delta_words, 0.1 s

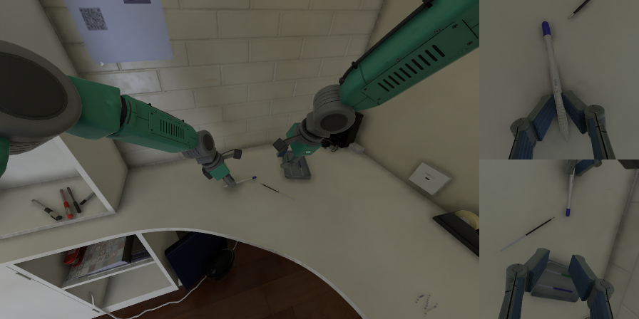R 133 342 425, -25 89 37, -23 -43 87, 26. L -29 477 457, 42 89 18, 39 0 -92, 9. Base. Camera 498, 0 63 78, 100 0 0

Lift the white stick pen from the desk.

R right 0 L right 1 up 20 near 1 tipaway 1 cw 2 tipright 2 close 9 B500500500
